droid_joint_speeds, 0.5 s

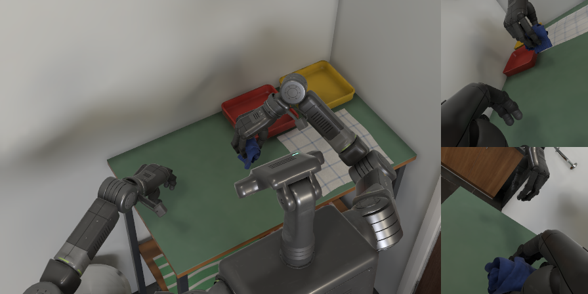R joints 52 37 -22 96 88 -93 -41, 487 -179 133, 3 13 -99, 17 98 14, 16, tips 15 27 125, 24 58 126, 6 59 126, -10 41 64, -21 39 59. L joints 78 51 -73 113 83 -45 -2, 480 83 132, 13 -23 -96, -47 84 -26, 34, tips 15 -22 125, 24 -71 125, 7 -72 125, -10 -40 66, -22 -39 59. Torso joints 242. Base. Camera -538 506 1588, 56 -33 -76, -51 -86 -1

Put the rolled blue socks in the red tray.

[0.01, -0.01, -0.01, 0.01, -0.01, 0.00, 0.02, 0.99, 0.000, 0.000, 0.000, 0.000, 0.000, 0.000, 0.000, 0.000, 0.000, 0.000, 0.000, 0.000, 0.000, 0.000, 0.000, -0.01, 0.02, 0.01, 0.00, 0.02, 0.01, -0.02, 0.65, 0.000, 0.000, 0.000, 0.000, 0.000, 0.000, 0.000, 0.000, 0.000, 0.000, 0.000, 0.000, 0.000, 0.000, 0.000, 0.000, -0.001, -0.187, -0.124]
